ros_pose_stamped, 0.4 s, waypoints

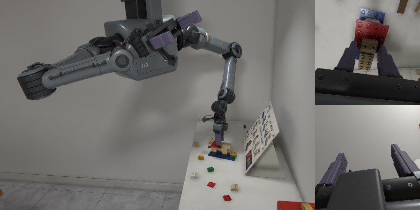R 583 -264 808, 97 -3 23, 6 -93 -36, 94. L 158 347 100, 0 -1 -100, -38 93 -1, 43. Base. Camera 1076 -701 848, -78 53 -34, 59 80 -10
right_pose: {position: {x: 0.5830, y: -0.2643, z: 0.8077}, orientation: {x: -0.608, y: 0.126, z: -0.771, w: 0.138}}
right_gripper: {position: 0.0940}
left_pose: {position: {x: 0.1584, y: 0.3470, z: 0.0998}, orientation: {x: 0.192, y: -0.981, z: 0.003, w: 0.000}}
left_gripper: {position: 0.0434}
base: {forward: 0.0000, left: 0.0000, turn_left: 0.000}

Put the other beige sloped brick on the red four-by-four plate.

right_pose: {position: {x: 0.5831, y: -0.2643, z: 0.8076}, orientation: {x: -0.608, y: 0.126, z: -0.771, w: 0.138}}
left_pose: {position: {x: 0.2162, y: 0.3048, z: 0.1322}, orientation: {x: 0.216, y: -0.976, z: 0.003, w: -0.001}}
left_gripper: {position: 0.0475}
base: {forward: 0.0000, left: -0.0003, turn_left: 0.000}
